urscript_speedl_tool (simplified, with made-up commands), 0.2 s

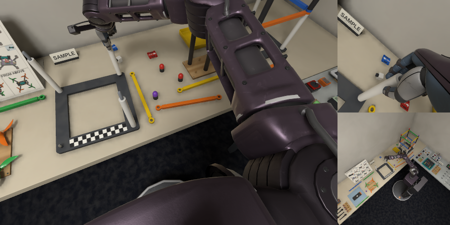R -215 392 495, 0 100 1, -39 -1 92, 12, tips 13 27 104, 20 50 105, 5 52 105, -8 36 47, -17 34 44. Base. Head -23 60. Camera 1327, 0 87 49, 100 0 0

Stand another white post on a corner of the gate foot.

speedl(in_tool([0.002, 0.001, 0.022, 0.00, 0.00, 0.00]), a=5)
rq_move(255)
set_thumb([0.000, 0.000, 0.000])
set_index([0.000, 0.000, 0.000])
set_middle([0.000, 0.000, 0.000])
set_ring([0.000, 0.000, 0.000])
set_little([0.000, 0.000, 0.000])
set_base([0.000, 0.000, 0.00])
set_head([0.00, 0.00])
